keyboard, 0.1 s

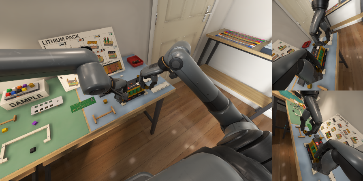R 56 391 400, -1 100 1, -95 -1 31, 13, tips 17 32 123, 25 62 124, 6 60 125, -14 42 56. L -67 393 325, 1 100 1, -31 1 -95, 13, tips 17 -31 124, 25 -60 125, 6 -60 124, -13 -42 56. Base. Camera 504, 0 73 69, 100 0 0

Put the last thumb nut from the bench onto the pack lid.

R> a2 r3 w7 e4 x13 L> r3 w16 x13
